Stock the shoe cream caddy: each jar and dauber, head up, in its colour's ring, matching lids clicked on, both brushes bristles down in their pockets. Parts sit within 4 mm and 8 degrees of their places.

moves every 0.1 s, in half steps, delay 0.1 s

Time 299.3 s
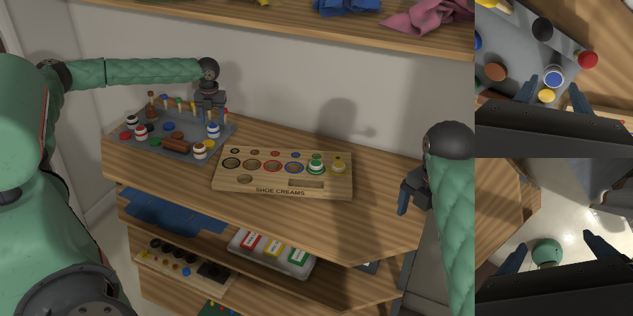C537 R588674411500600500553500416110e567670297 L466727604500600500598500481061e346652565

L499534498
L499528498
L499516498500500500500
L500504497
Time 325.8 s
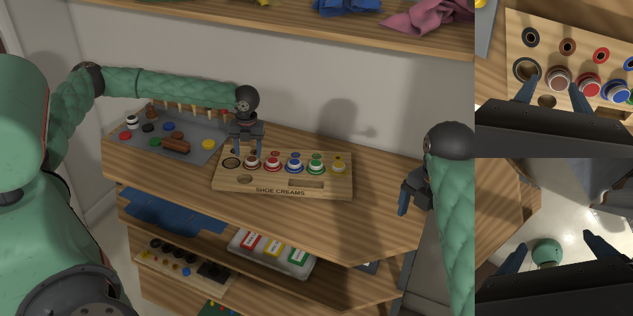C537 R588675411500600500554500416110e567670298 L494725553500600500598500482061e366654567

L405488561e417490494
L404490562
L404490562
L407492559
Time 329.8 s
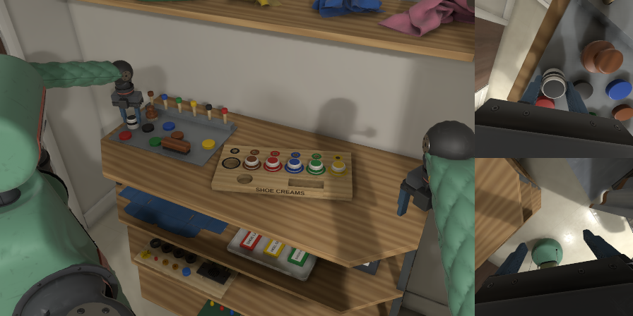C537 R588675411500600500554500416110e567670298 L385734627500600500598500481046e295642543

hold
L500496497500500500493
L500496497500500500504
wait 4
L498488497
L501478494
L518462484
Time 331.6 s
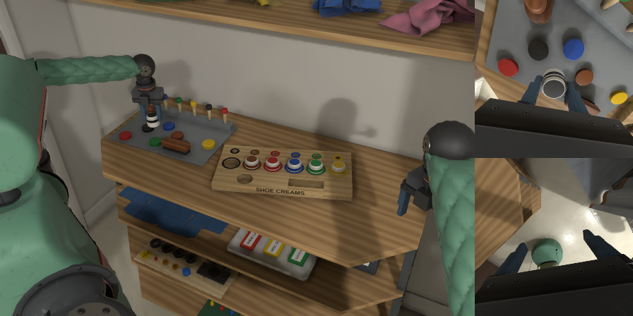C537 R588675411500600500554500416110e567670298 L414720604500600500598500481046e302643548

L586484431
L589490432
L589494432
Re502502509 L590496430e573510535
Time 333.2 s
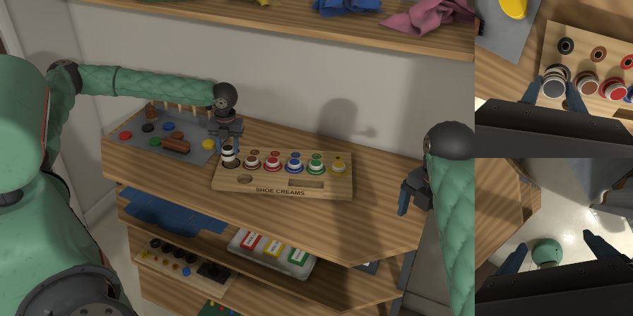C537 R588675411500600500554500416110e567670298 L482726553500600500598500481046e357654566

hold
L499498498
hold
hold
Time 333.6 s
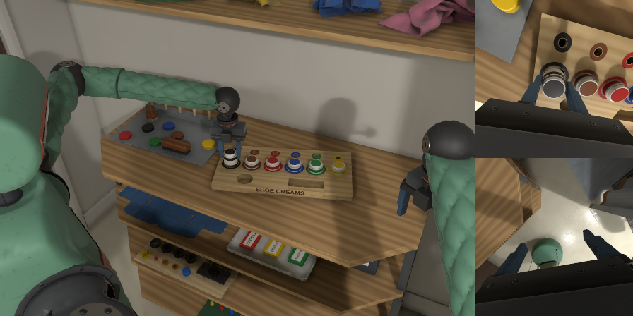C537 R588674411500600500553500415110e567670298 L483728553500600500598500481046e358654566

hold
hold
L499500498
L499504498
L500508497
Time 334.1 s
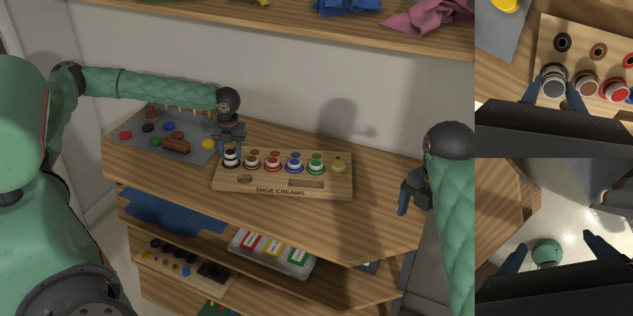C537 R588675411500600500553500416110e567670298 L483728553500600500598500481046e358655566

L500508497
L499508498
L499508498
L500508497
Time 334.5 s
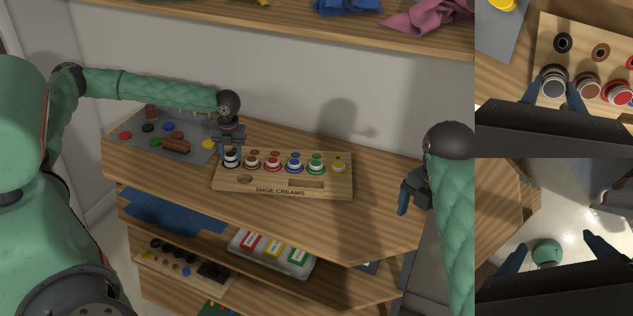C537 R588675411500600500553500416110e567670298 L483731553500600500598500481046e358656566

L500508497
L499508498
L499508498500500500510
hold
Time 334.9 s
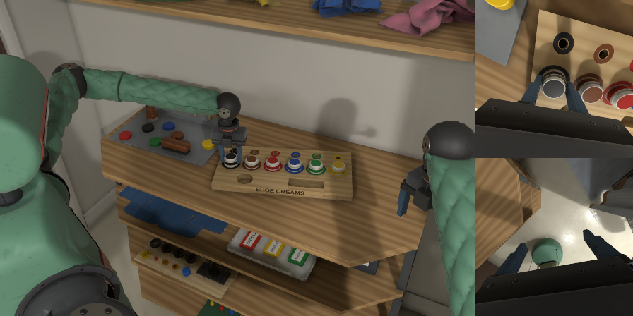C537 R588675411500600500554500416110e567670298 L483733553500600500598500481046e358656566

L499500496
hold
hold
hold
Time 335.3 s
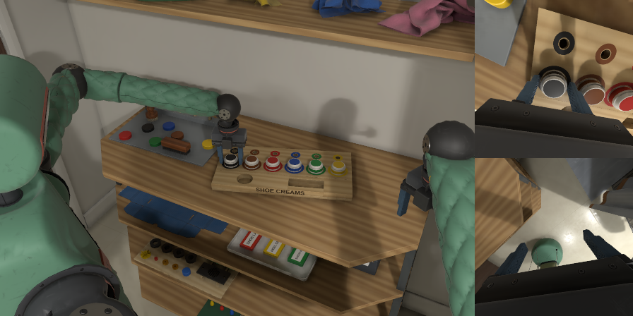C537 R588674411500600500553500416110e567670298 L483734553500600500598500481056e358657566

L499488498
L499478498
L500468497
L498462501502500499483
L490456520
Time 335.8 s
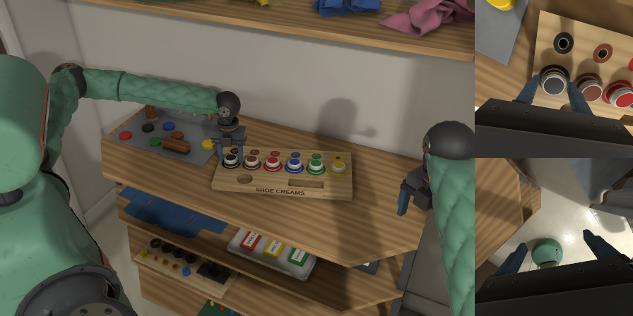C537 R588675411500600500553500416110e567670298 L483730553500600500598500481056e358655566

L477452543500500500500e487480500
L467458568
L459466585
L453472597
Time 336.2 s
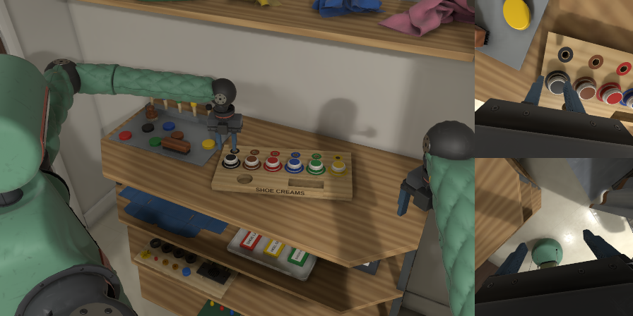C537 R588674411500600500554500416110e567670298 L478722563500600500598500481039e351651565

L453474597
L455476595
L457476594e486488498
L454478594
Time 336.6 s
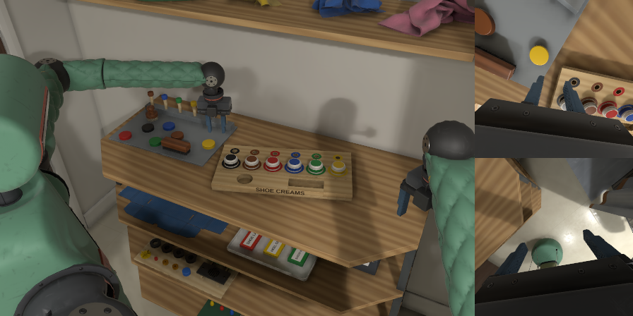C537 R588674411500600500553500416110e567670298 L469717583500600500598500481039e343649564

L455478595
L453482597
L455484595
L453486597
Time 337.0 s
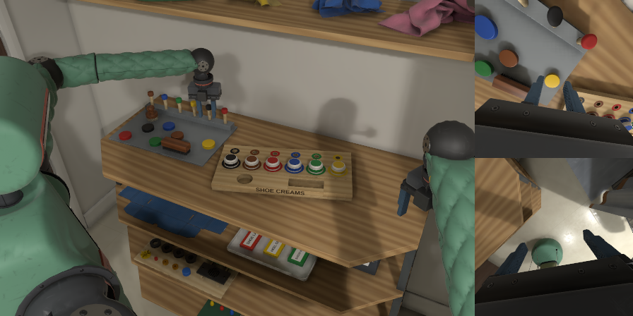C537 R588674411500600500553500416110e567671298 L460714604500600500598500481039e339649563

L455488593
L455492595e519496505
L457496591
L465502573
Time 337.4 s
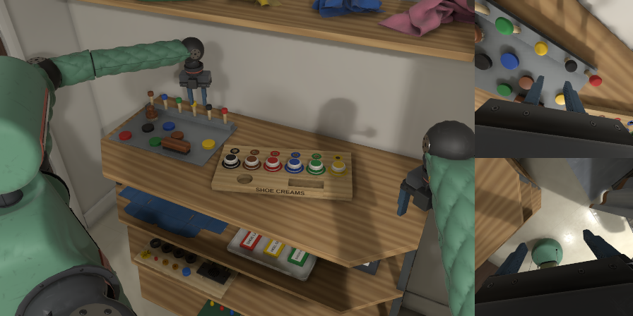C537 R588674411500600500553500416110e567670297 L451713624500600500598500481039e339648563

L475508550
L489504521
L496500505
L499496498
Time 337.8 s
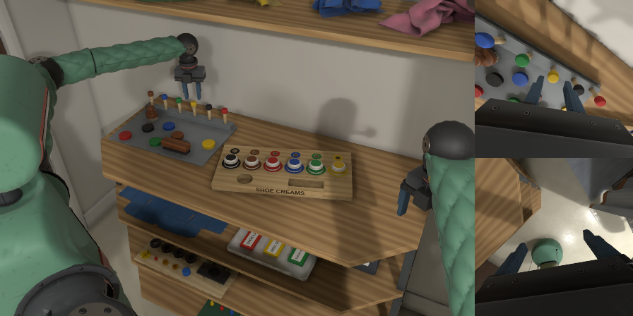C537 R588675411500600500554500416110e567670297 L447715633500600500598500481039e340648563

hold
hold
L498508497
L499520498
L499530498
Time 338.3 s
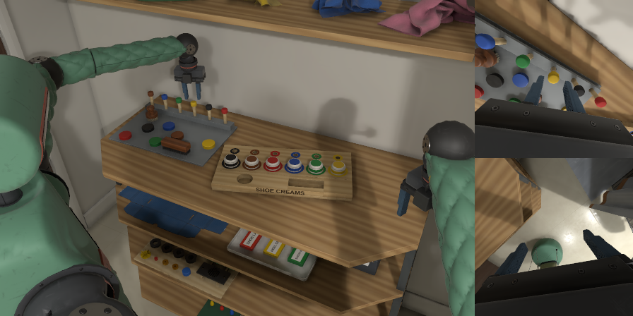C537 R588674411500600500554500416110e567670297 L446716633500600500598500481039e340649563

L500532497
L498528497
L498516497
L500504497
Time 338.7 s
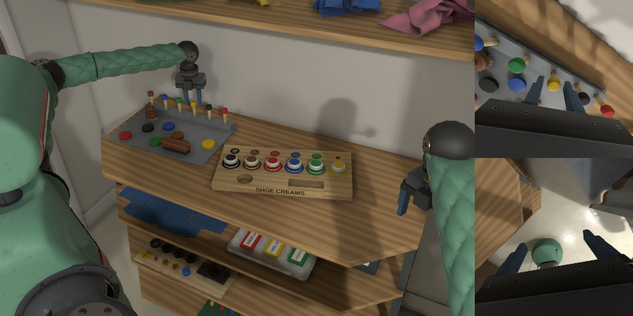C537 R588675411500600500554500416110e567670297 L447723633500600500598500481039e340651563

L500498497
hold
L499496498500500500481
hold
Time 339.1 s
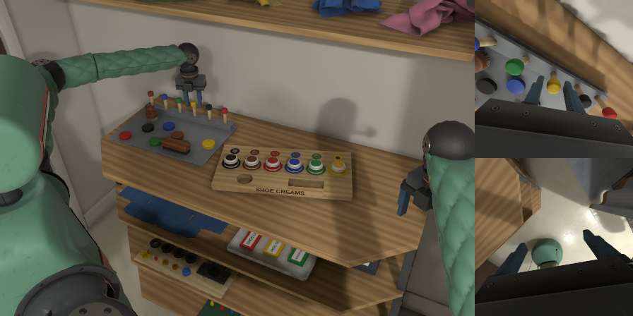C537 R588675411500600500553500416110e567670297 L447724633500600500598500481039e341651563

hold
hold
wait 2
L499484496
L499474496
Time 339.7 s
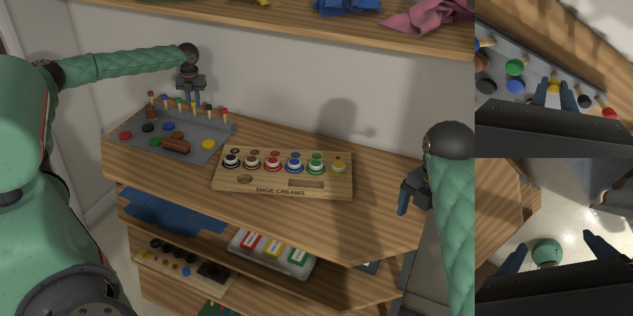C537 R588675411500600500553500416110e567670297 L447723633500600500598500481024e341651563

L499462498
L501456494
L512454470
L526460442e510490503
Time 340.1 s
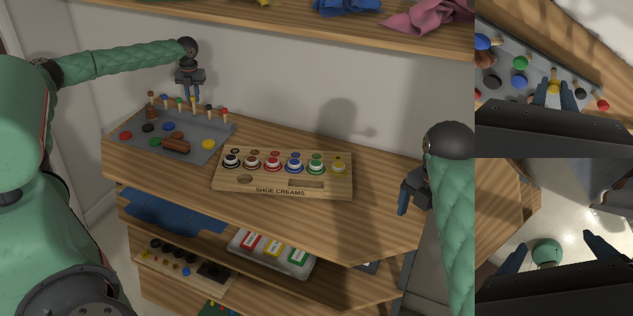C537 R588674411500600500553500416110e567670297 L447715631500600500598500481024e339649563

L542472417e512490503
L554480403
L566490399
L572492404500500500500
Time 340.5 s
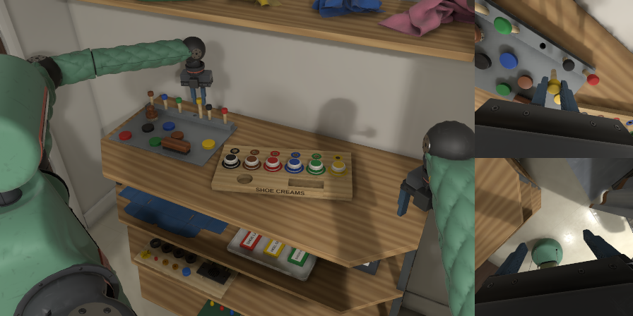C537 R588675411500600500553500415110e567670297 L458712613500600501598500481024e340648564

L580492408
L584492415
L590492423e585502515
L593492431
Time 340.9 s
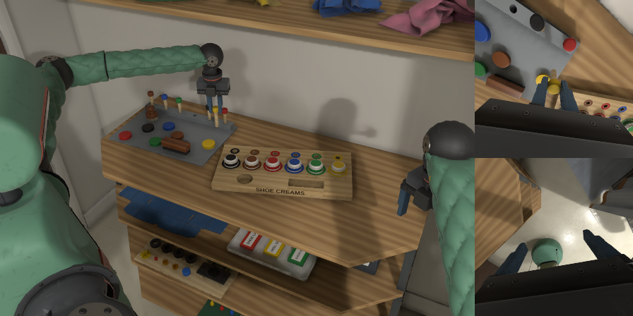C537 R588675411500600500553500416110e567670298 L475711596500600501598500481024e351649566

L599490436
L603492441
L605494446
L605496452
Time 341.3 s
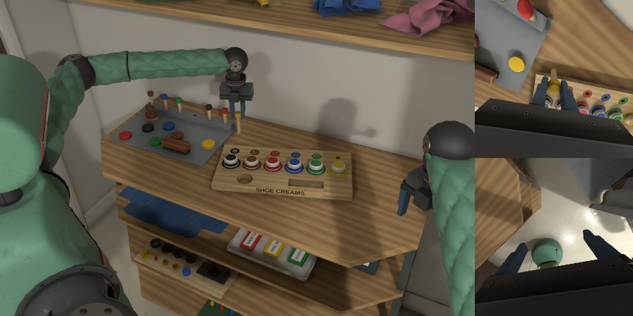C537 R588675411500600500554500416110e567670298 L496710585500600500598500481024e369650567

L609496454e623508496
L611496457e625502492
L612496459
L611498460
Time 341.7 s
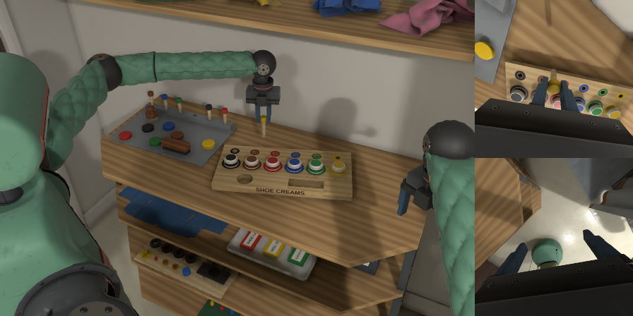C537 R588675411500600500554500416110e567671298 L518711576500600500598500481024e391650566

L613496460
L607500462
L609502461e627506462
L611502460
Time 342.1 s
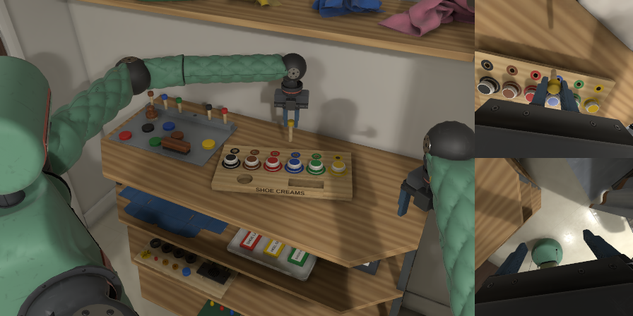C537 R588675411500600500553500416110e567670298 L541711568500600500598500481024e414652561

L608502457
L609504454
L605504452e624508437
L598506450
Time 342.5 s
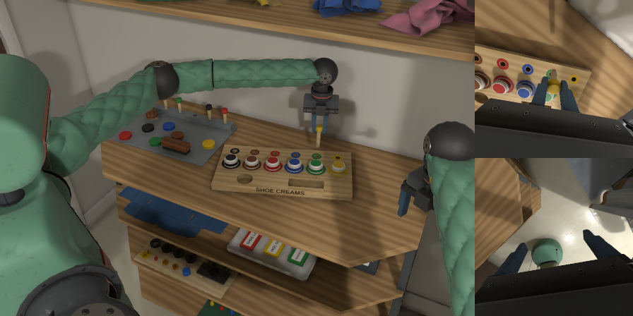C537 R588675411500600500553500416110e567670297 L564713559500600500598500481024e437652551

L569516462
L543526474
L515520491
L503506498
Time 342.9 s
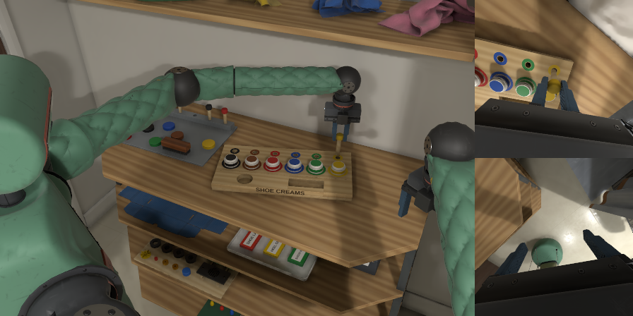C537 R588675411500600500554500416110e567670297 L575717553500600501598500481024e447654545

hold
hold
hold
hold
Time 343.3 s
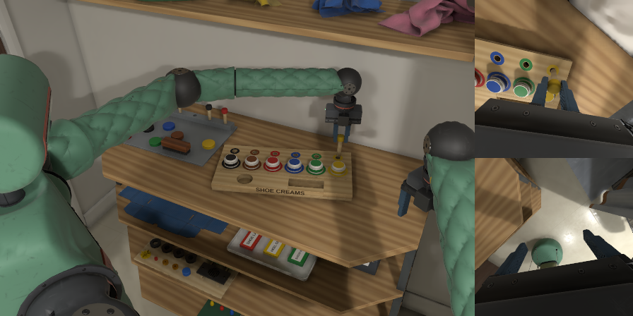C537 R588675411500600500553500415110e567670297 L575717553500600501598500481024e448654544

L494498502
hold
hold
L496496501
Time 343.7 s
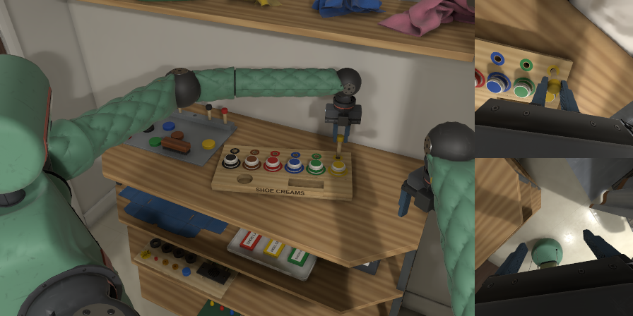C537 R588675411500600500553500416110e567670297 L575717553500600501598500481024e447654545

hold
hold
L497498500
L496500498
L496504498
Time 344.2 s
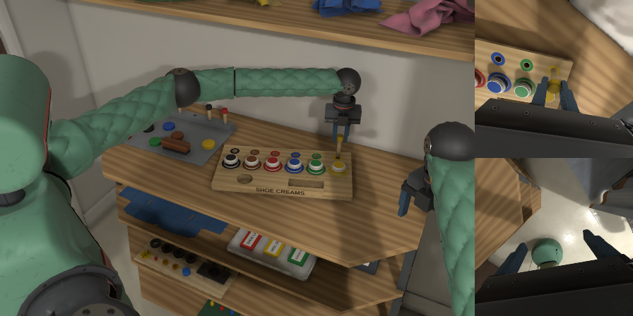C537 R588675411500600500553500416110e567670297 L575717553500600501598500481024e447654545

L496506498500498500500
L497508500
L497508500
L497510500
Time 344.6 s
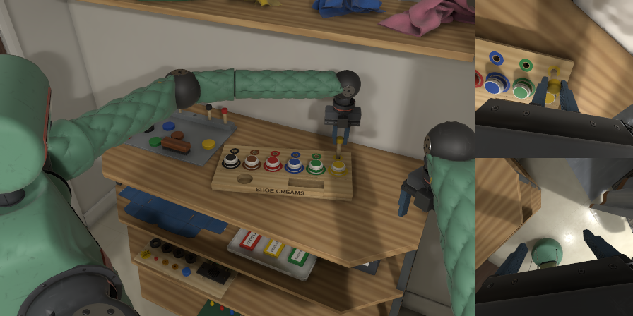C537 R588675411500600500554500416110e567670297 L575720553500600501598500482024e447656545

L497510500
L496508501
L496508501
L497508500500500500510
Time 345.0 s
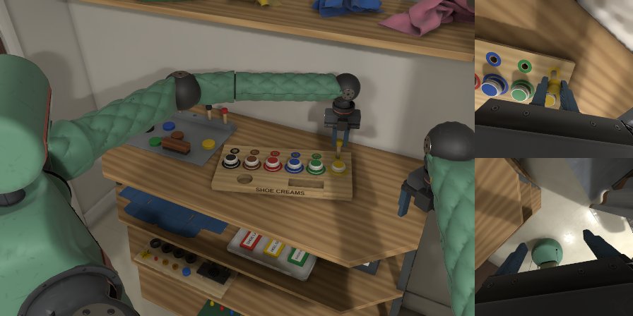C537 R588675411500600500554500416110e567670297 L575722553500600501598500482024e447657544

L497506500
hold
hold
hold
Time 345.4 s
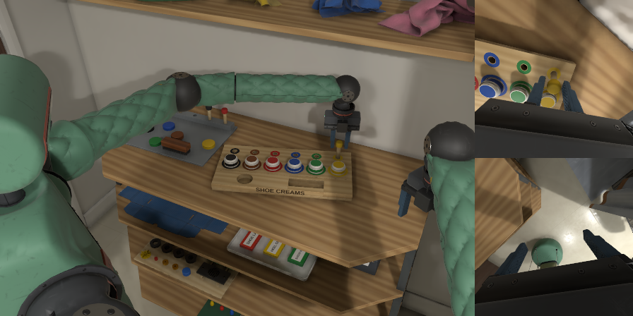C537 R588675411500600500554500416110e567670297 L575723553500600501598500482034e447657544

hold
hold
hold
hold
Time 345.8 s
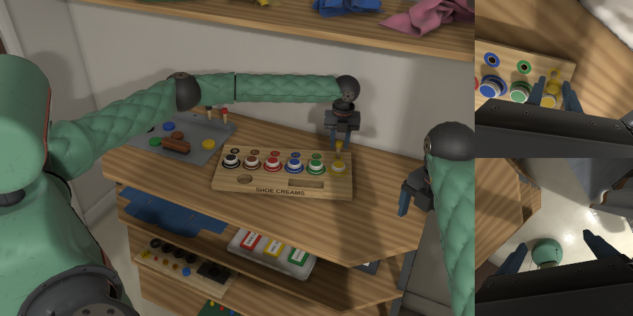C537 R588675411500600500553500416110e567670297 L575723553500600501598500482034e447657544

hold
hold
hold
hold
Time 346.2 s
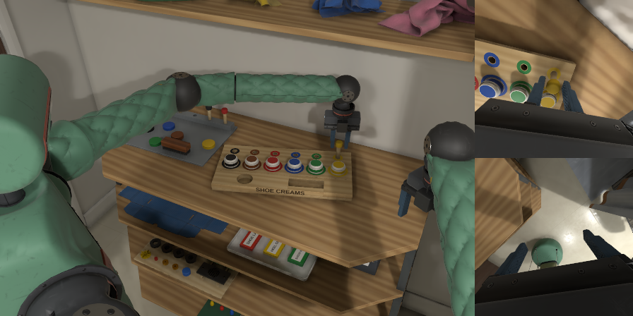C537 R588675411500600500553500416110e567670297 L575723553500600501598500482034e447657544

L497490500
L497480500
L498470501e517490487
L492464503500500500505
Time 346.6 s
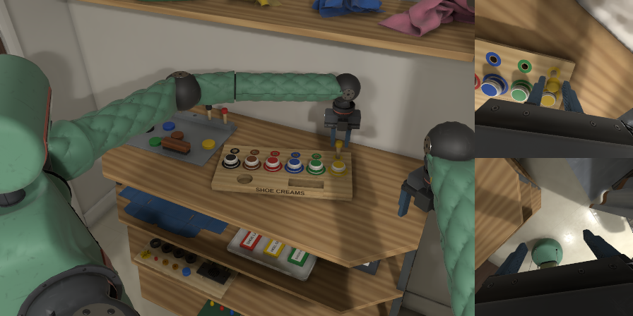C537 R588675411500600500554500416110e567670297 L575720553500600501598500482034e447656545

L475454514
L452452527
L426464545
L406480555e428498538
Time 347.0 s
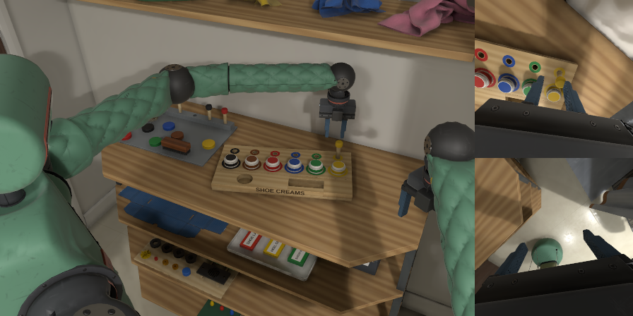C537 R588675411500600500554500416110e567670297 L567712558500600501598500482039e439652550

L395490564e424502539
L396492562e420502534
L400492560e426504529
L396494562e422506527
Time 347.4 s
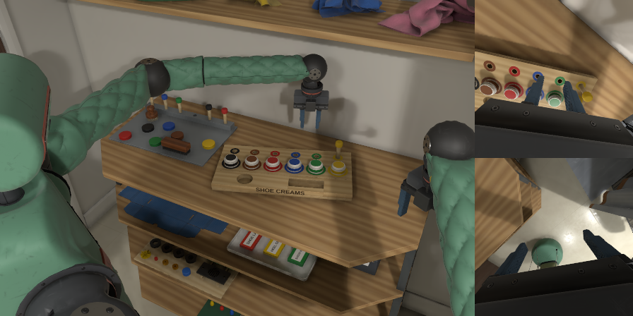C537 R588675411500600500553500415110e566670297 L546711571500600501598500482039e419651559

L396492562e420502524
L398492561e422502520
L398492561e427504516
L398492561e427500513
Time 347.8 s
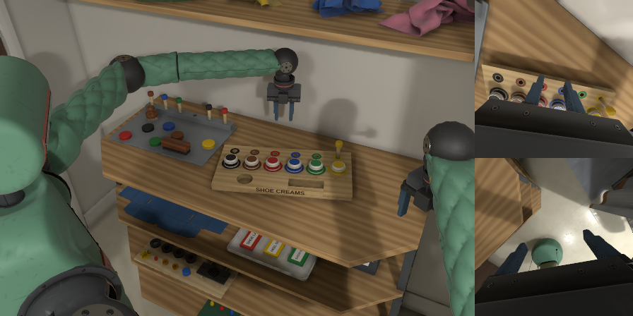C537 R588675411500600500553500416110e567670297 L525710584500600501598500482039e399650565

L398494558
L398496558500502500500
L400494560
L400496560e434500503
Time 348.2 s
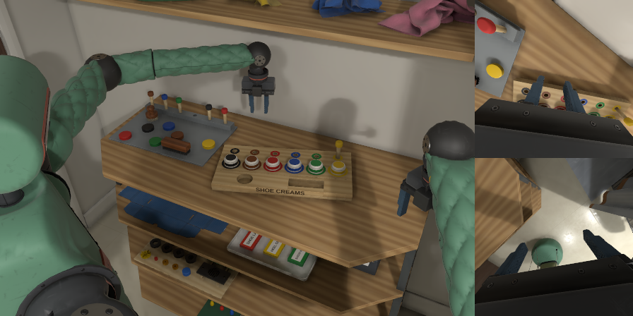C537 R588674411500600500554500416110e567670298 L504709597501600501598500481039e380650567

L398498558e441496502
L397496559e439500499
L400498557e442504497
L401496559e446498496
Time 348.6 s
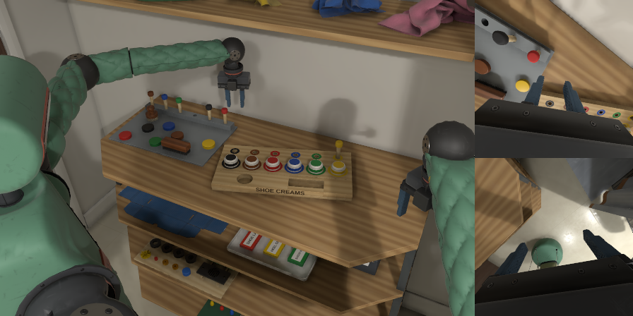C537 R588674411500600500553500415110e567670297 L484710610500600501598500481039e363649567

L400500560e448498495
L400498560
L400500557
L397500559
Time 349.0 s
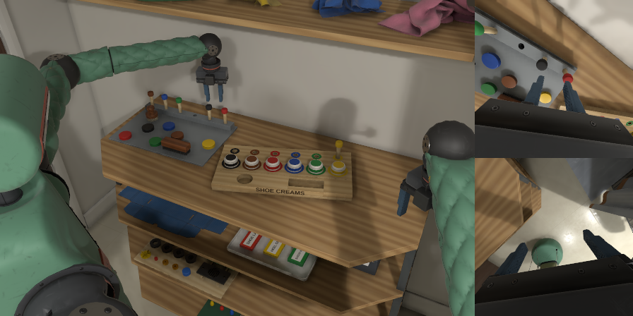C537 R588674411500600500553500416110e567670297 L463710622500600501598500481039e349648565

L398500558
L398500558
L398502558
L403504557e476494496
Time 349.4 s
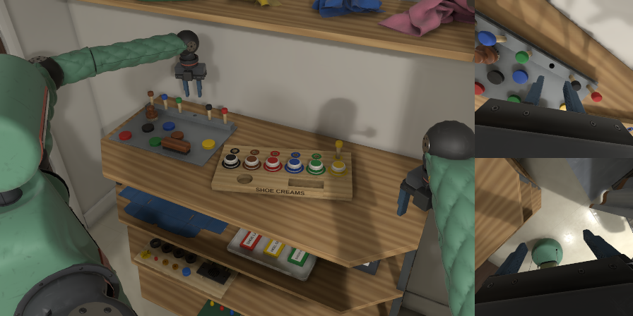C537 R588674411500600500553500416110e567670297 L443711635500600501598500481039e337648563

L426514542500500500500e492498499
L451520528
L476516511
hold
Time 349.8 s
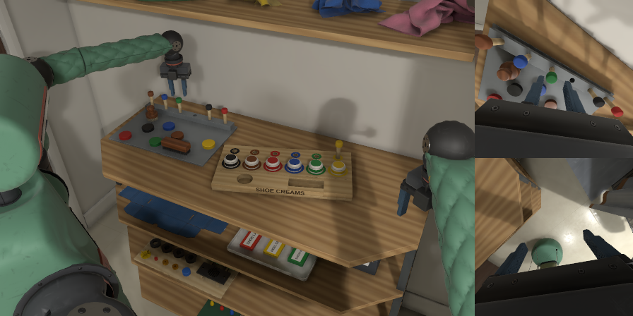C537 R588674411500600500553500415110e567670297 L431716642500600500598500481039e333648561

L499494498
hold
L498496497
L498506494
